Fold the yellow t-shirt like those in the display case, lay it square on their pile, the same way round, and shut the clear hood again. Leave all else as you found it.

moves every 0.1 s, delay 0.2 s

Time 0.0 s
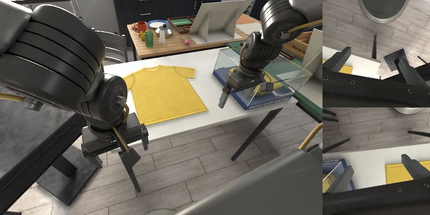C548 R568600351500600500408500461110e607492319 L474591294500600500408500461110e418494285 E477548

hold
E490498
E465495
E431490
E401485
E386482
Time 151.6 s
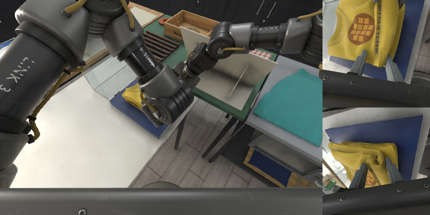C556 R511627365454588511573544448042e593541329 L493627340493581559573544448042e470523323 E500556

R506500495496500495500 L506500495495499496500
R508499494495500493500 L508499494494500495500e479504509
R509499493495500492500 L510499493493500494500e475509511
R510499493494500492500 L510500492492499493500e475508510
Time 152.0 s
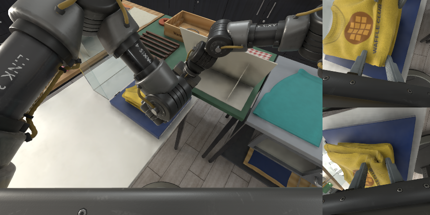C556 R513627364458591508575539447042e591540330 L495627339496583555575539447042e467522324 E500556

R510500493494500492500 L510500492493499493500
R512500492495500492500 L511500492493499493500
R512500491495500492500 L513500491493500494500
R512500491495500493500 L513500491493500494500
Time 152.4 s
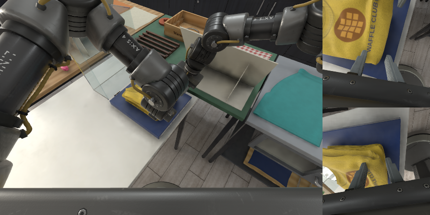C556 R517626361470595500579525444042e587536330 L499626335504589546579525444042e459524328 E500556

R511499492495500493500 L512500492493500494500
R512499492495500494500 L511499492493500495500
R511499492496500495500 L510498493494500496500
R511498492497500496500 L511497492496500497500
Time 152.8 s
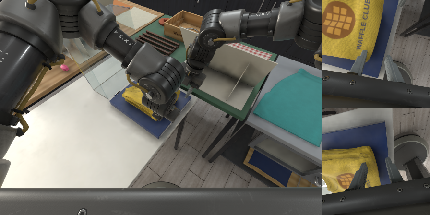C556 R522626357480598493581513443042e584533331 L504627332512592536581512442042e453526330 E500556

R510495493498500496500 L510496493497500498500
R507493494 L508493494497500499500
R505490496499500498500 L505490495
R503484498 L502484498499500500500
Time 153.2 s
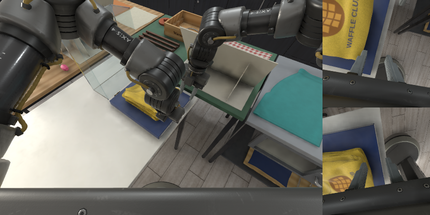C556 R527625354486598489581505442042e584531330 L509625329516594530581505442042e452526330 E500556

R500478499 L501478499499500500500
R499473500e500478495 L499473501
R498471501e498478495 L498471501499500500500
R497474502 L497475501
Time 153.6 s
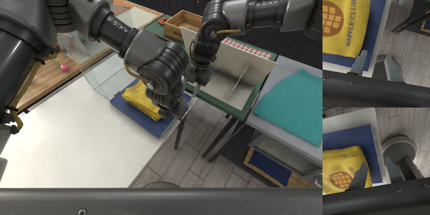C556 R528619353488598488581503442042e585527329 L510619328516595528581503442042e451521329 E500556

R497481501 L498482501
R499490501 L499490502
hold
hold
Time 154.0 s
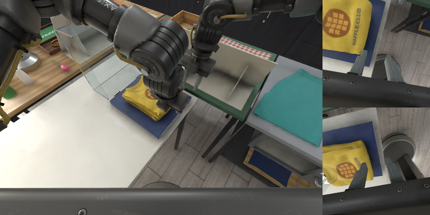C556 R527609353488598488581503442042e584519328 L509609328516595527581503442042e448514327 E500556

hold
R503499499500501500500 L496495501500500501500
R506499497501502499503 L493490503500500502500
R511497496502504498500 L490483505501500502500
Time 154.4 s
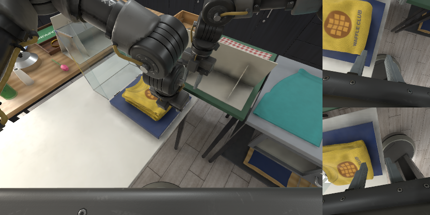C556 R527608354488598488581503442042e584519327 L509608328516595527581503442042e448513327 E500556

R515497495502506497506 L487478506501500503500
R519496493503507496500 L483473509501500504500
R521495492503508496503 L480470511501500505500e484473488
R522495492503508496500 L479467513502500504500
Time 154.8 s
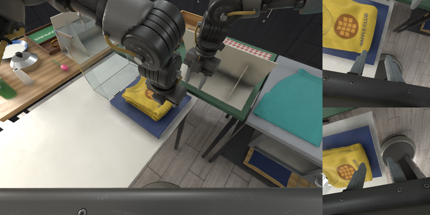C556 R531607352490599490578502438048e588518326 L505602330513595528581506442042e444508325 E500556

R523496492503508496503 L478467514502500504500
R523497491503508495500 L477466516502500505500
R523497491503509495506 L476466518501500505500
R523497490502509496500e516493491 L474465520501500505500
